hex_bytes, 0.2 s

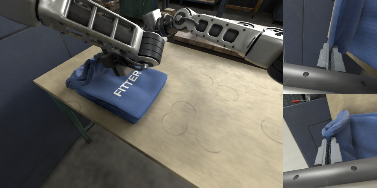R -21 249 544, -74 44 51, 36 90 -26, 6. L -137 250 376, -74 44 51, 36 90 -25, 7. Base. Head 0 49. Camera 1255, 0 75 66, 100 0 0

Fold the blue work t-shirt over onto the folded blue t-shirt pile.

7767B38A18037A07D3F0976E7CC86A8037AC7D1F118008007B1800800
